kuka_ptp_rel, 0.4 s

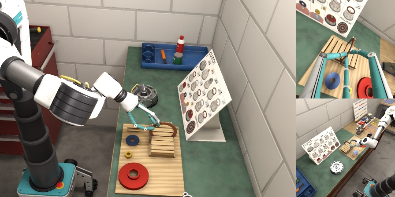R joints 89 33 -132 122 15 -70 -150, 597 -78 118, 71 1 -71, 1 -100 0, 12, tips 0 0 197, 14 12 200, -14 12 200. Torso joints 499. Base. Camera 531 -932 977, 2 77 -64, 100 2 7

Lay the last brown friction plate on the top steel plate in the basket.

PTP_REL {A1 1.63, A2 0.51, A3 0.46, A4 1.64, A5 1.52, A6 -0.56, A7 -0.70}
GRIP(19.1)
SET_thumb({thumb_x 0.0, thumb_y 6.0, thumb_z -3.0})
SET_index({index_x -2.2, index_y -12.1, index_z -3.8})
SET_middle({middle_x 1.7, middle_y -12.5, middle_z -2.9})
